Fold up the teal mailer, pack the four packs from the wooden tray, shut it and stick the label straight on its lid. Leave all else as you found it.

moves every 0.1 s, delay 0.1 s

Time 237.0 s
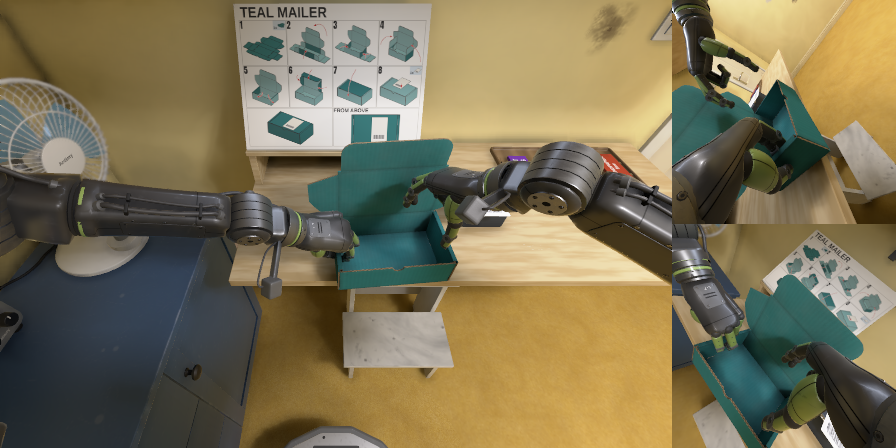C549 R542598341492599511452486587085t515497624i523597625m506597625r490540565l479539559e621573276 L500624341513593533402517490003t513463622i524445624m505444623r490457556l478459551e404555302 E500549

hold
hold
R500499500
Rt500502500i500498500m500499500
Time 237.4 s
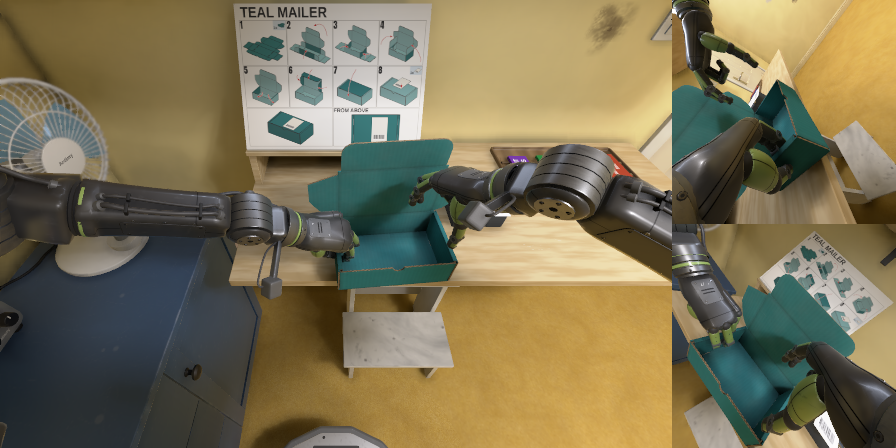C549 R543598341493599512452486587086t515496624i523598625m506597625r490540566l479539559e622572276 L500624341513593533402517490003t513463622i524445624m505444623r490457556l478459551e404555302 E500549

R500491501502503500500t500513500i500487500m500488500 L498508499
R501479502504509501500t500513500 L499506499
R501471503505513502500t500512500i500488500m500488500 L500503499
R501469504506514501500t500512500i500488500m500488500 L500500499
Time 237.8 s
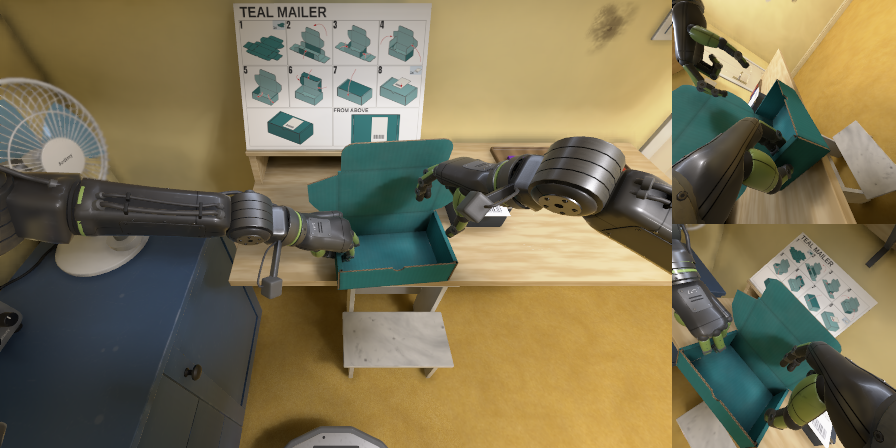C549 R544592341493598517460482590063t515508624i523586625m506587625r490540566l479539559e622571276 L500624341512594533402516490004t513463622i524445624m505444623r490457556l478459551e404555302 E500549

R500469507506514501500t500512500i500488500m500488500 L503499505500501501500
R500470509505513501500t500510500i500488500m500488500 L506500514500503500500
R500472511505512501500t500509500i500489500m500488500 L507500520500504500500
R499474514505511501500t500509500i500495500m500495500 L507500523500504500500
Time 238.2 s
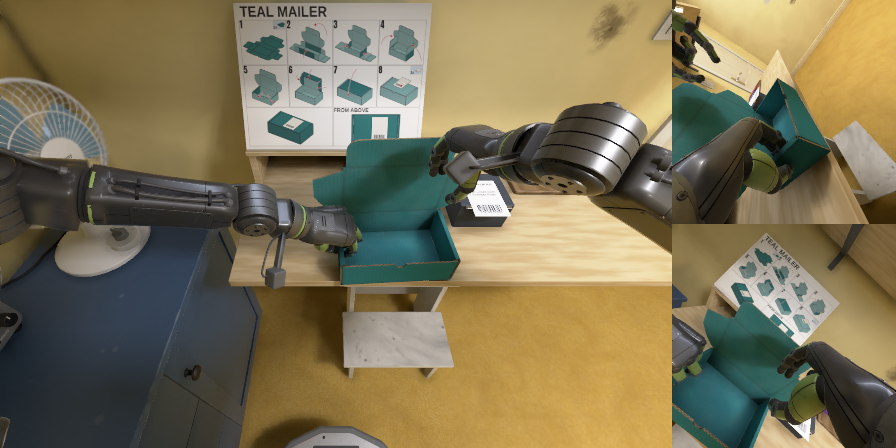C549 R544579345496596526480473594036t515521624i523571625m506572625r490540566l479539559e618569283 L502624344513594532402516493004t513463623i524445624m505444624r490457556l478459551e407552303 E500549

R497476517504509501500t500503500i500496500m500495500 L507500521500503500500e510512505
R496477520503508500500t500503500m500498500 L506500517500503500500
R495480522503507500500t500502499i500498499m500497499 L503500512500503500500
R494483525503506500500t501509498i500495499m500495498r500500498l500500498 L502500508
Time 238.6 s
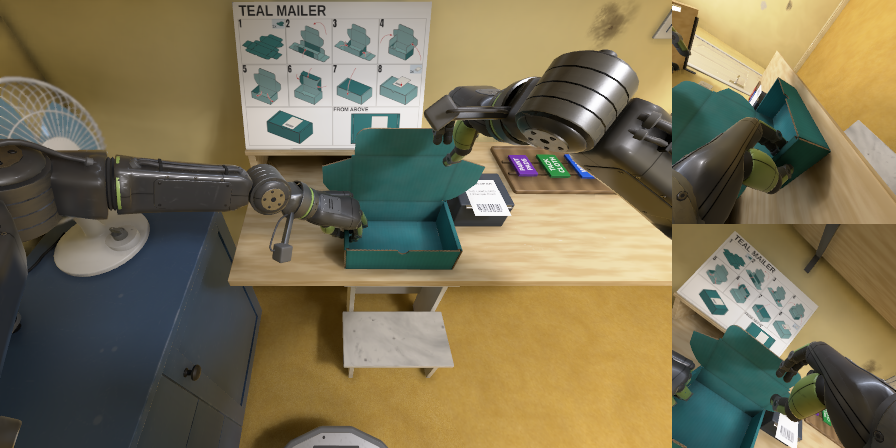C549 R543568354498595532494468595024t515526624i523566625m506566625r490540566l479539559e611566291 L505623353514594531401516498004t513463623i524445624m505444624r490457556l478459551e412553306 E500549

R495487524502504500500t500503500i500498500m500498500r499500500l501500500e486492514 L502501505500501500500
R496490521t500505499i500497500m500498500r500500499l500500499 L501504501
R496493517t499496501i500503501m500503501r500500501l500500501
R497496512r500500501 L499504498
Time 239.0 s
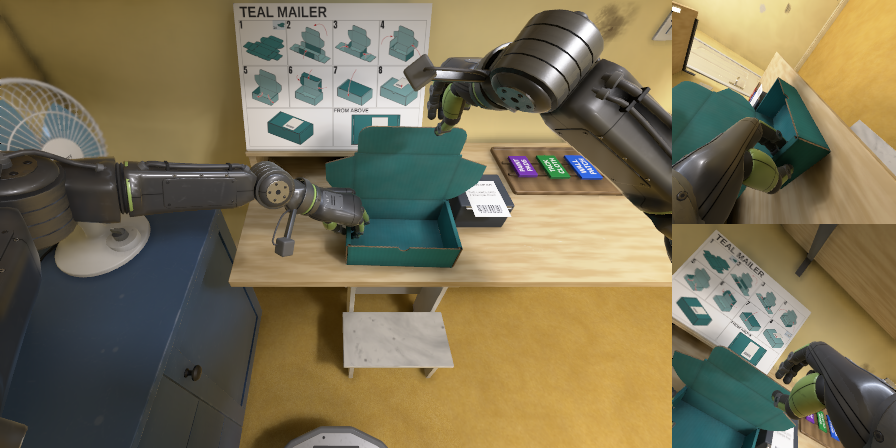C549 R542564364500594534498466594015t515532623i523562625m506563625r490540565l479539559e605563298 L506624355515594531401516499004t513463623i524445624m505444624r490457556l478459551e414557306 E500549

R498497507
hold
hold
hold
hold
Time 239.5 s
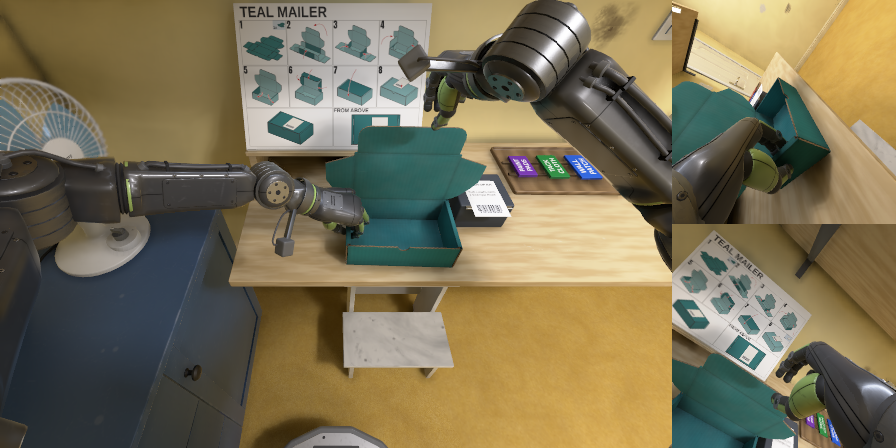C549 R541563367500594534498466594022t515528624i523565626m506565625r490540566l479539559e602563300 L506624356515594531401516499004t513463622i524445624m505444624r490457556l478459551e414557307 E500549

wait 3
R500501500500501500500
R501509502
R502517505500501500500
R502518506 Lt505475489i497512495m500511494
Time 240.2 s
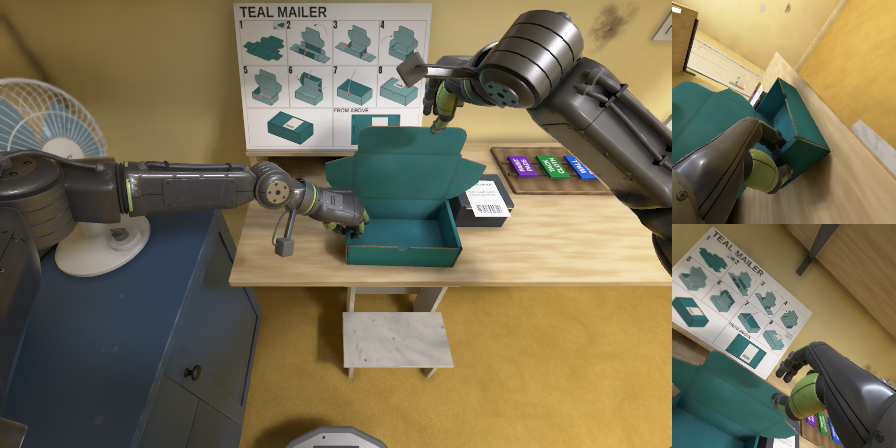C549 R541566368500594534499466594022t515528624i523565626m506565625r490540566l479539559e603564299 L506624356515594531401516499004t513463622i524445624m505444624r490457556l478459551e414557307 E500549

R502516504500501500500
R501511503
R501508502500501500500
hold
